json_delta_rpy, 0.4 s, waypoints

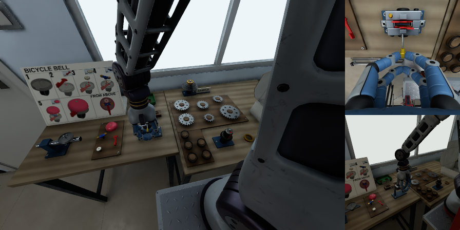R 592 224 102, -12 0 -99, 3 -100 0, 6, tips 19 -10 146, 18 12 146, -18 5 145, -18 -5 145. Base. Camera 312 174 504, 67 -13 -73, -20 -98 0

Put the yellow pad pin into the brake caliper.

{"arm": {"position": {"x": 5.9, "y": -0.9, "z": 0.3}, "grip": 0.00, "thumb": {"thumb_x": 0.0, "thumb_y": 18.7, "thumb_z": -10.3}, "index": {"index_x": 0.0, "index_y": -28.2, "index_z": -15.5}, "middle": {"middle_x": 0.0, "middle_y": -25.0, "middle_z": -15.0}, "ring": {"ring_x": 0.0, "ring_y": 24.9, "ring_z": -14.9}}, "base": {"forward": 0.0, "left": -0.1, "turn_left": 0.0}}
